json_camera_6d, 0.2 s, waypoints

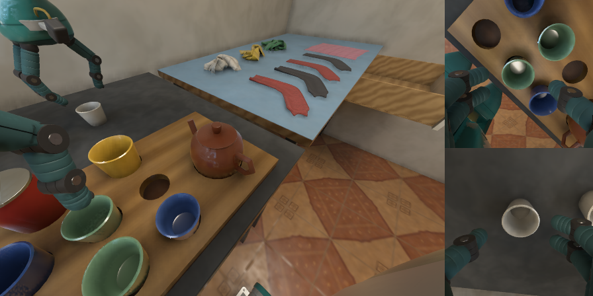R -317 -130 326, -11 65 75, -48 63 -61, 65, tips 0 -42 145, 12 41 146, -12 40 146. L -118 67 92, 0 69 72, -6 -72 69, 61, tips 0 40 146, 12 -38 146, -12 -39 147. Base. Head -46 46. Camera 1035, 0 -70 -72
{"right": {"position": [-0.317, -0.130, 0.326], "rotation": [0.872, 0.428, -0.240, -0.477, 0.628, -0.614], "gripper": 0.065, "thumb": [0.000, -0.042, 0.145], "index": [0.012, 0.041, 0.146], "middle": [-0.012, 0.040, 0.146]}, "left": {"position": [-0.118, 0.067, 0.092], "rotation": [-0.998, 0.045, -0.044, -0.064, -0.721, 0.690], "gripper": 0.061, "thumb": [0.000, 0.040, 0.146], "index": [0.012, -0.038, 0.146], "middle": [-0.012, -0.039, 0.147]}, "base": [0.000, 0.000, 0.000], "head": [-0.799, 0.798]}

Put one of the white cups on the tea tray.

{"right": {"position": [-0.319, -0.125, 0.331], "rotation": [0.872, 0.428, -0.239, -0.477, 0.629, -0.614], "gripper": 0.065, "thumb": [0.000, -0.042, 0.145], "index": [0.012, 0.041, 0.146], "middle": [-0.012, 0.040, 0.146]}, "left": {"position": [-0.154, 0.056, 0.077], "rotation": [-0.989, 0.104, -0.104, -0.147, -0.709, 0.690], "gripper": 0.062, "thumb": [0.000, 0.040, 0.146], "index": [0.012, -0.039, 0.146], "middle": [-0.012, -0.039, 0.147]}, "base": [0.000, 0.000, 0.000], "head": [-0.799, 0.798]}
